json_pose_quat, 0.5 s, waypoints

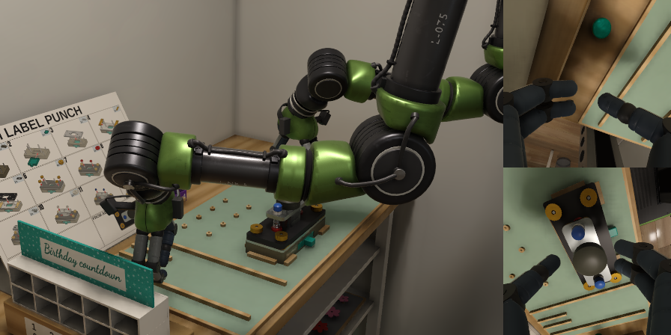R 411 -34 143, -3 1 -100, -96 27 3, 59, tips 0 -39 145, 12 37 146, -12 38 146. L 449 361 108, 0 0 -100, 34 -94 0, 20, tips 0 19 129, 12 -18 131, -12 -18 131. Base. Camera -110 1019 630, 48 -80 -37, -85 -52 2
{"right": {"position": [0.411, -0.034, 0.143], "rotation": [0.009, 0.605, -0.796, -0.010], "gripper": 0.059, "thumb": [0.000, -0.039, 0.145], "index": [0.012, 0.037, 0.146], "middle": [-0.012, 0.038, 0.146]}, "left": {"position": [0.449, 0.361, 0.108], "rotation": [0.001, 0.985, 0.174, -0.003], "gripper": 0.020, "thumb": [0.000, 0.019, 0.129], "index": [0.012, -0.018, 0.131], "middle": [-0.012, -0.018, 0.131]}, "base": [0.000, 0.000, 0.000]}

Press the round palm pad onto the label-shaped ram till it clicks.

{"right": {"position": [0.381, -0.173, 0.175], "rotation": [0.001, 0.605, -0.796, -0.001], "index": [0.012, 0.038, 0.146]}, "left": {"position": [0.448, 0.360, 0.108], "index": [0.012, -0.017, 0.130]}}
